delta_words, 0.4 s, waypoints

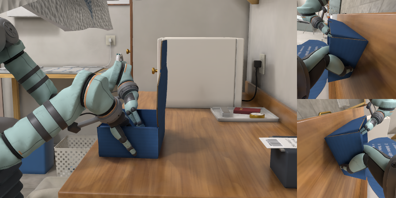R -34 279 887, 50 86 -8, 16 0 99, 4, tips 14 30 104, 18 45 104, 4 46 103. L -14 278 1098, 53 84 -8, 7 5 100, 3, tips 12 -25 104, 18 -40 105, 6 -42 104. Base. Camera 298, 0 17 99, 100 0 0

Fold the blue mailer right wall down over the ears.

R down 10 away 1 tipaway 2 ccw 1 tipright 3 close 4t504535480i498482490m500493497 L right 1 down 8 tipright 1 close 3t505464481i497522487m498508495 B500500500
